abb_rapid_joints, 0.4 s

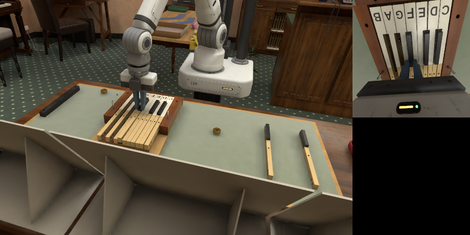R joints 20 29 110 1 40 -21, 530 -167 77, 1 1 -100, -1 100 1, 10. Torso joints 513. Base. Camera 1230 125 529, -81 -19 -55, -25 97 4
MoveAbsJ [19.7,28.9,110.2,0.8,40.5,-20.9], vmax, fine, tool0;
g_MoveTo 10.1;
Set_torso [512.9];
Set_base [0.0,0.0,0.0];

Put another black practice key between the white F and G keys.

MoveAbsJ [19.5,29.5,109.9,0.2,40.6,-20.3], vmax, fine, tool0;
g_MoveTo 0.1;
